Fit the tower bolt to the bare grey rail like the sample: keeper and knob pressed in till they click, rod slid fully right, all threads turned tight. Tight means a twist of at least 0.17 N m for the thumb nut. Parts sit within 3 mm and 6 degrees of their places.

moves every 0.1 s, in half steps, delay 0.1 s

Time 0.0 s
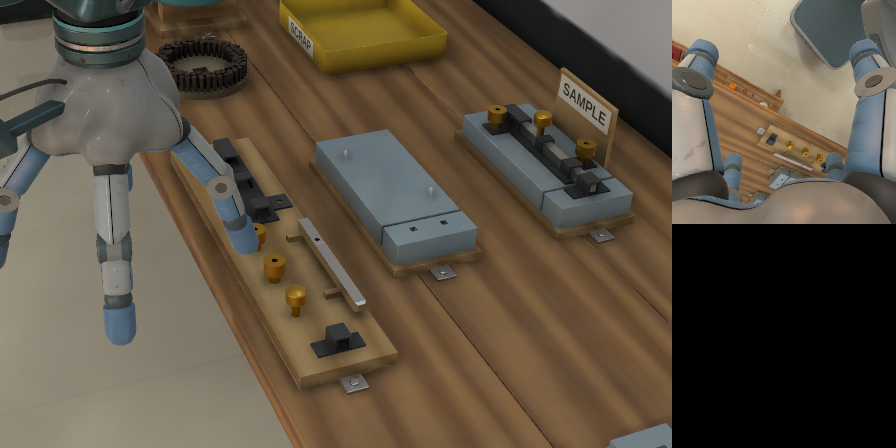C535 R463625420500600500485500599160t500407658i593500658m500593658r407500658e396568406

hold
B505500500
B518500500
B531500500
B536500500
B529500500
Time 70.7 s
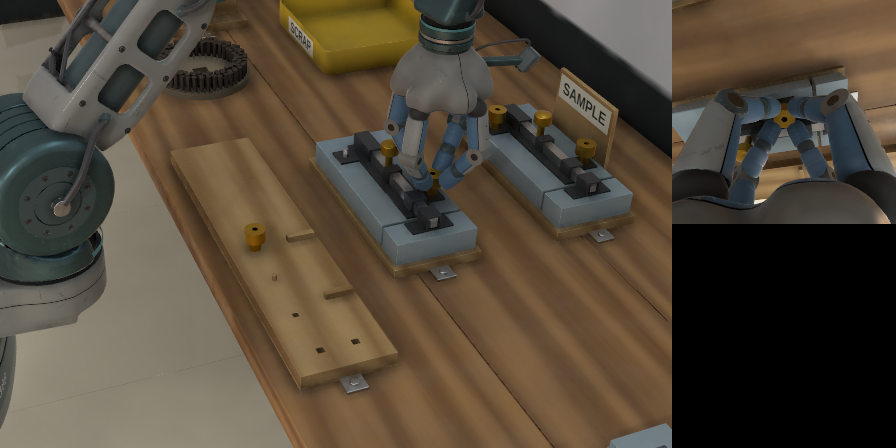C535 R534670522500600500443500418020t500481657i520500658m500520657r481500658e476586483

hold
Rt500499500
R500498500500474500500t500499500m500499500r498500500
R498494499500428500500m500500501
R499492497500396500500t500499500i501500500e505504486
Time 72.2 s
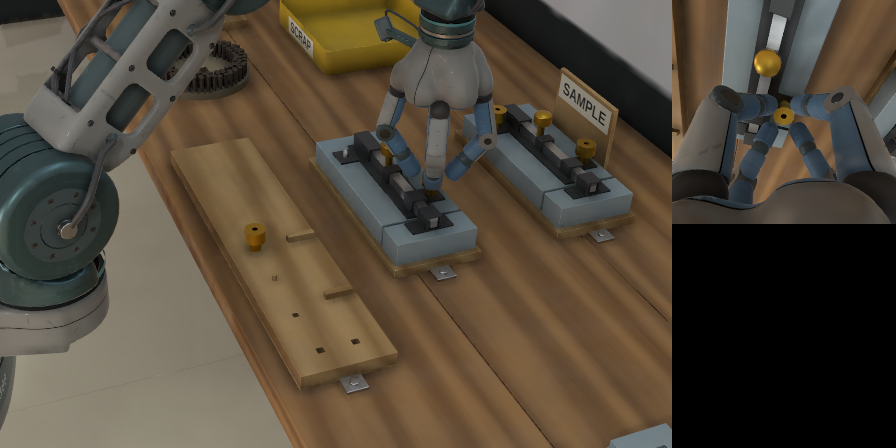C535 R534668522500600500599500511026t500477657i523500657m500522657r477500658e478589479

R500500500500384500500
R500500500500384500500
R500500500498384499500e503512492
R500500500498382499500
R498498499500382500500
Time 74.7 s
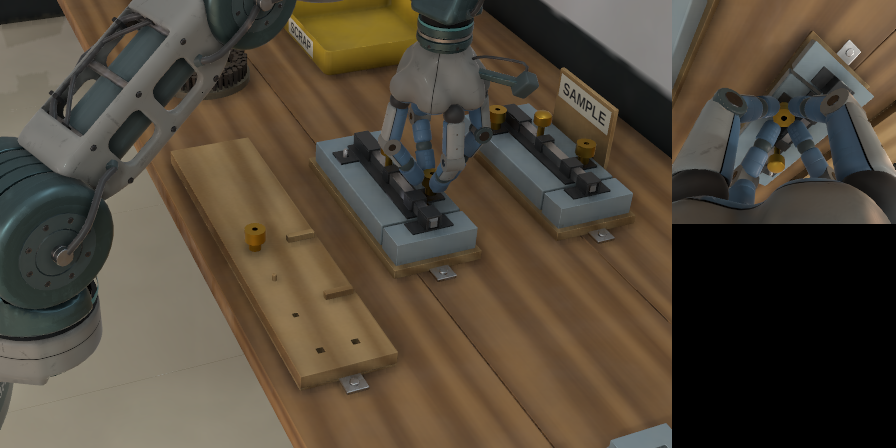C535 R534670522501600500400501492020t500480657i520500658m500519657r481500658e479595475

R500500500502610501500t500507497i488500494m500490495r512500494
R500500500502610501500t500508496i487500493m500488494r514500493
R500498500500610500500e501500503
R500498500500610500500
R500498500500610500500
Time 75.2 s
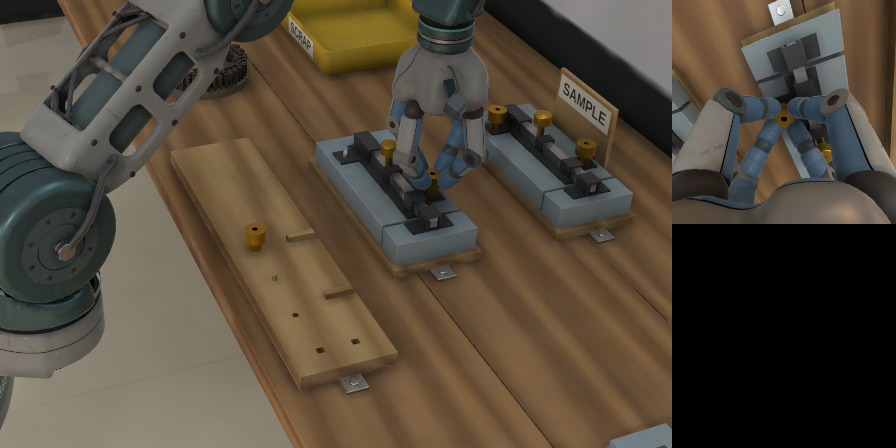C535 R534670522501600500441500581017t500482656i518500657m500518656r482500657e479594476

R500498500502610501500t500506497
R500498500502610501500
R500498500500610500500
R500498500500610500500
R500498500500610500500
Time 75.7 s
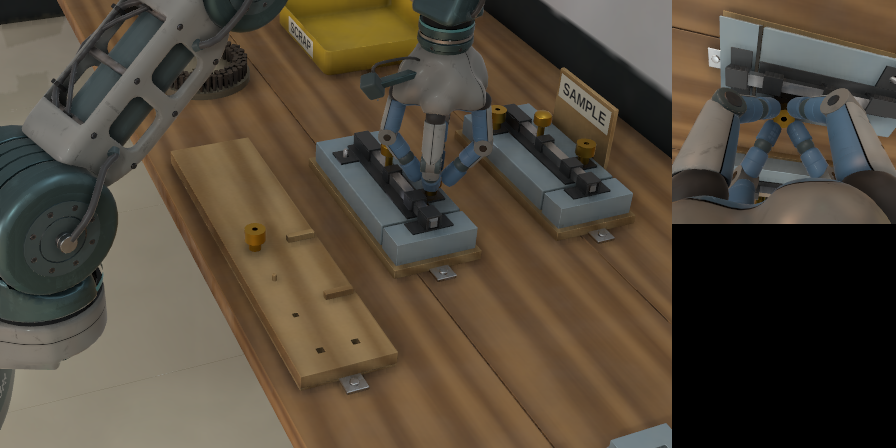C535 R534670522501600500538500593017t500481656i518500657m500518656r482500657e479591477

R500498500502610501500
R500498500502610501500
R498498499500610500500e499498502
R500498500500610500500
R500498500500610500500
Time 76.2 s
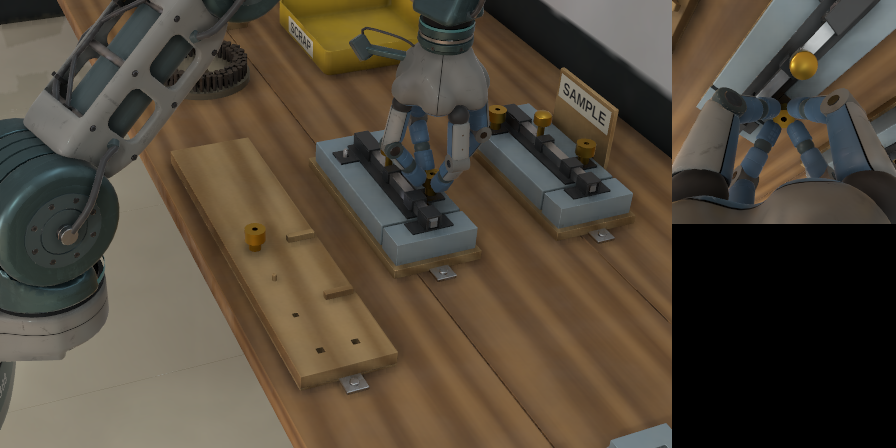C535 R534670522500600500599500516017t500482656i518500657m500518656r482500657e478590478

R500498500500610500500
R500498500500610500500
R500496500501610498500
R500496500501610498500
R500496500501610498500
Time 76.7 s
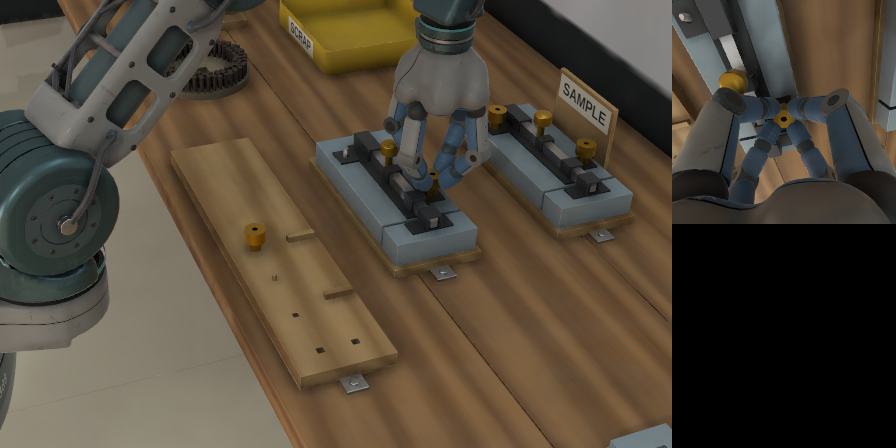C535 R534670522500600500565500424017t500482656i518500657m500518656r482500657e477588480

R500498500502610501500
R500496500502612501500
R500496500500612500500
R499496502498610499500e495498504
R500496500500602500500
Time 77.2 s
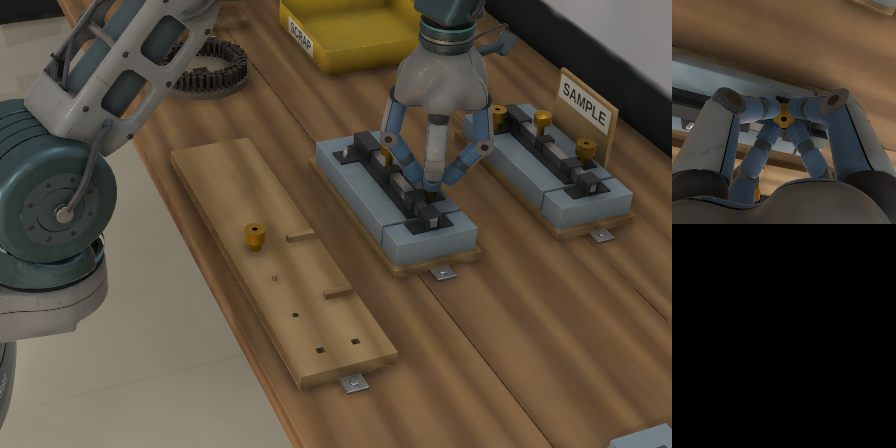C535 R534670522500600500469500405017t500482656i518500657m500518656r482500657e477587482

R500496500501564498500
R500496500501524498500
R500496500500504500500
Rt500505498i489499495m500492496r511499494
Rt500503499i492499496m500494497r509499495
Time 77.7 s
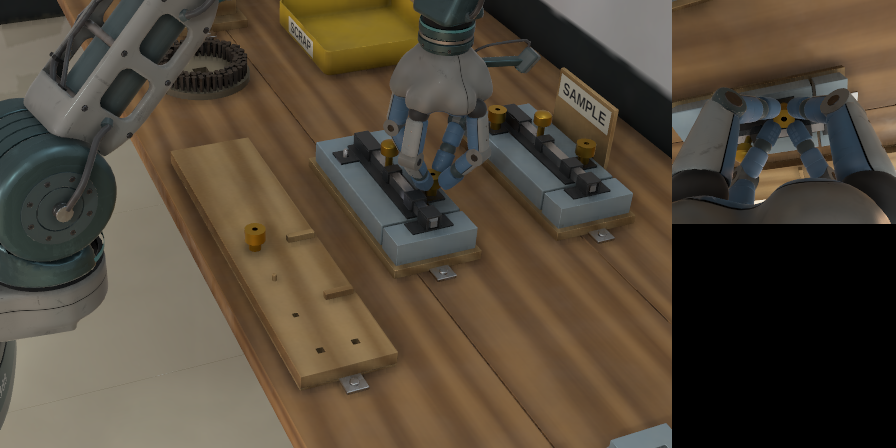C535 R534670522500600500443500418018t500481656i519500657m500518656r482500657e476587482

Ri494499497m500495498r507499497
Rt500501499i498500499m500498499r503500499
Rt500499500i501500500m500501500r499500500
Rt500498500i501500500m500501500r499500500
R500496500500492500500t500499500
R498494499500454500500
R498492499499412502500t500501500
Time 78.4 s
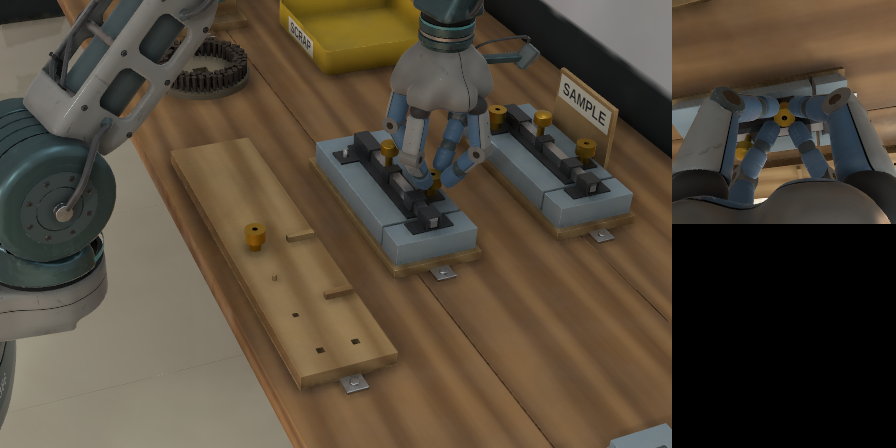C535 R534669522500600500455500410021t500480656i520500657m500520657r480500658e476587482

R500494500499392502500
R500500500500388500500t500499500i502500500m500501500r497500500
R501500498500388500500t500498501m500502500
R499500497500388500500m500502501
R500500500500386500500t500498501
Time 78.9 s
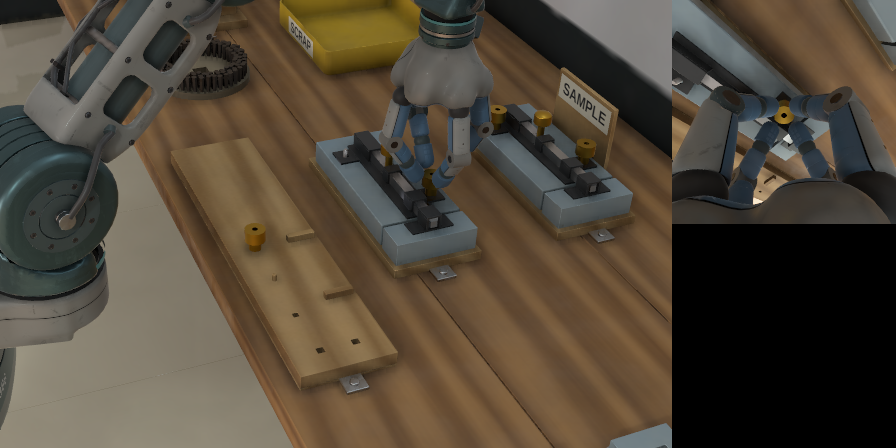C535 R534668522500600500553500415024t500478657i522500657m500521657r478500658e477588481

R500500500500386500500
R500500500502388501500i501500500m500501500
R500500500502388501500
R500500500500388500500
R500500500500388500500e506512492
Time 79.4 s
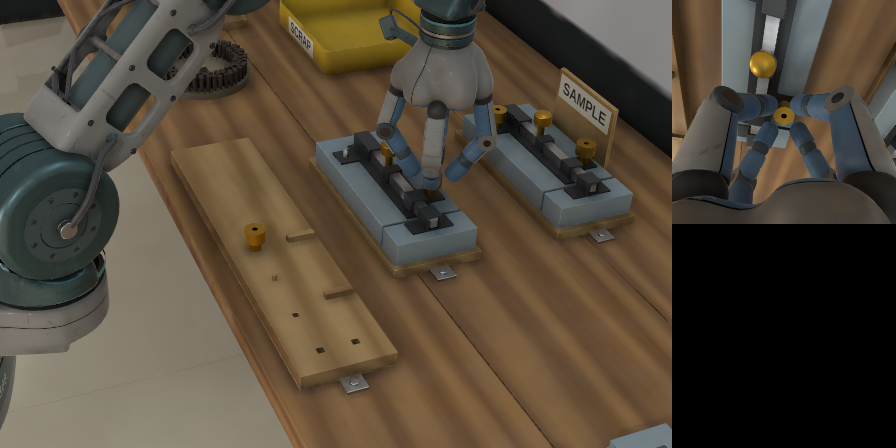C535 R534668522500600500600500504026t500477657i523500657m500523657r477500658e478589479

R499500502500388500500
R501500498500388500500
R500498500500388500500
R500498500500388500500
R501500498500388500500
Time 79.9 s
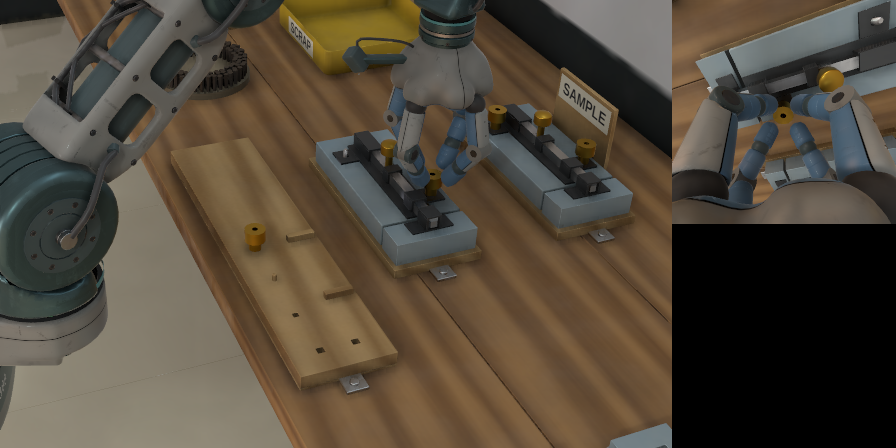C535 R534668522500600500547500588026t500477657i523500657m500523657r477500658e479591477

R500502500500388500500
R499500502500388500500
R498500499500388500500
R500500500500388500500e502512494
R500500500500388500500
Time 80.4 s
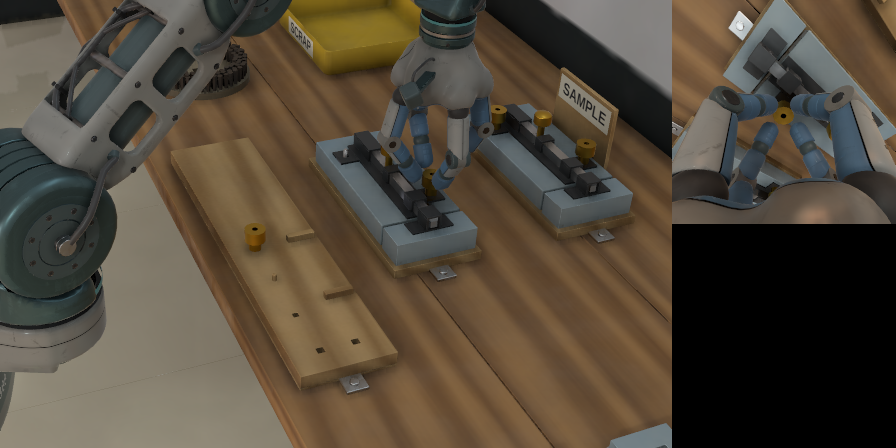C535 R534668522500600500448500585026t500477657i523500657m500523657r477500658e480594476

R500500500500388500500
R500500500501386498500
R500502500501386498500
R500504500500394500500
R500506500500422500500
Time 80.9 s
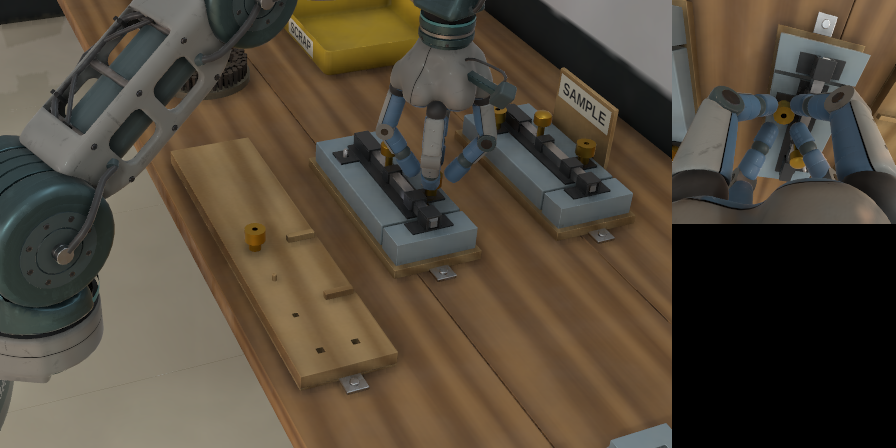C535 R534669522500600500400500499026t500477657i523500657m500523657r477500658e480595475

R500508500500452500500
R500504500500478500500
hold
hold
hold
R498500499500502500500t500505500i496500500m500495500r505500500
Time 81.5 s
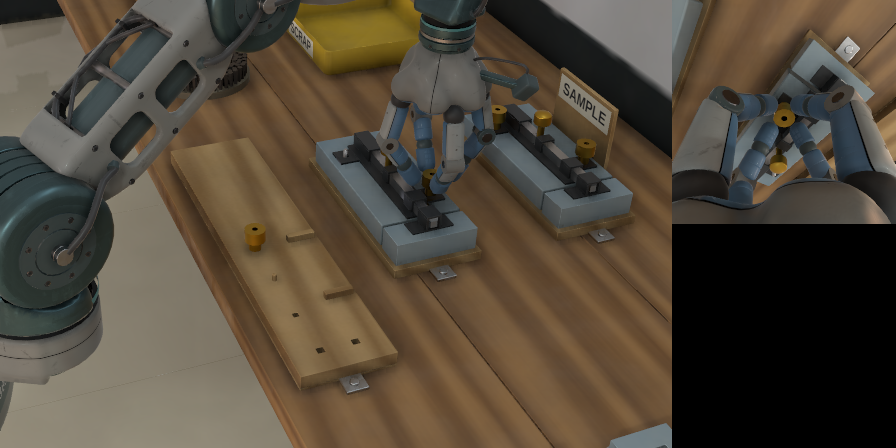C535 R534670522500600500403500477026t500477657i523500657m500523657r477500658e480596475

R498500499500512500500
R500500500500546500500t500505500i496500500r505500500
R500500500500582500500t500501500i499500500m500499500r501500500e500498500
R500500500500600500500t500504498i495500498m500495498r506500497
R499500497500604500500t500508496i489500495m500489495r511500495
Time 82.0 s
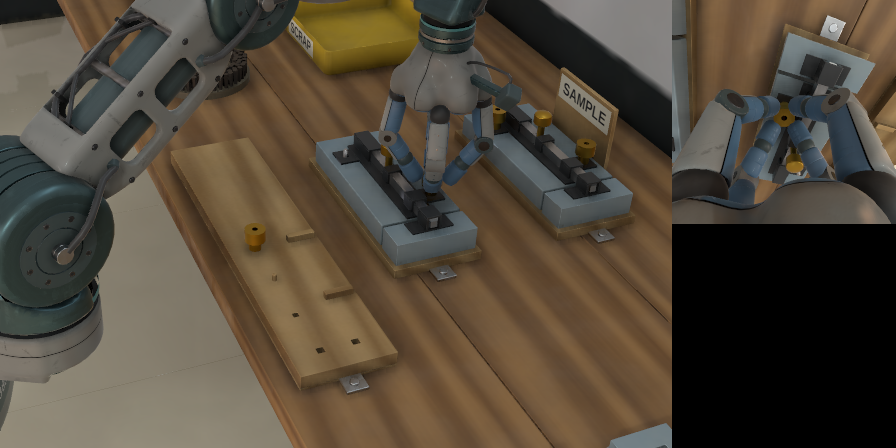C535 R534670522500600500404500528019t500481658i520500657m500519658r481500658e480595475

R498500499500606500500t500510495i487500493m500486493r514500493
R498500499500606500500t500509495
R500498500499604502500e501500503
R498498499499604502500t500508496m500488494
R498498499500604500500
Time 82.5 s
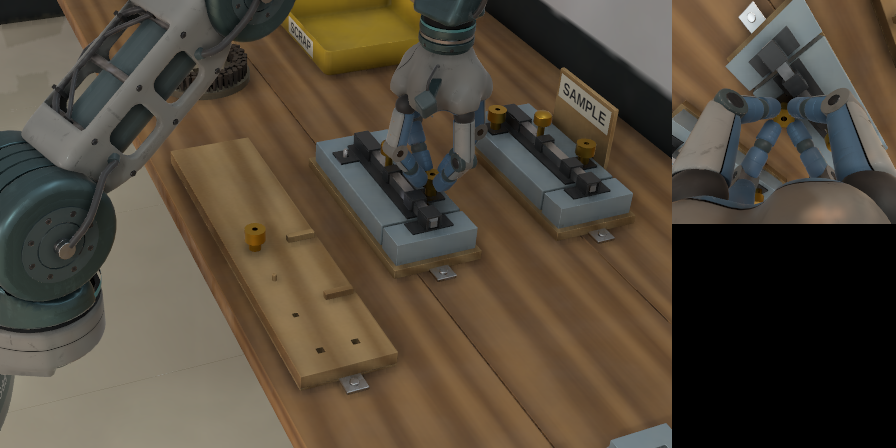C535 R534670522500600500469500595017t500482657i518500656m500518657r482500657e480594476

R498498499500604500500
R498498499500604500500
R498498499500604500500
R498498499499604502500
R498498499499604502500e501500503
